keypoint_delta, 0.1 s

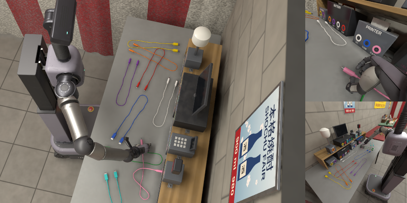R 67 1808 555, -7 88 48, 99 0 14, 15, tips 14 20 90, 14 59 92, 5 37 63, -8 34 56. Base. Camera 1816, 6 91 42, 100 -7 0

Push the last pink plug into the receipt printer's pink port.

R497512507498500499507500499t500500500i500500500m500500500r500501500 B500500500
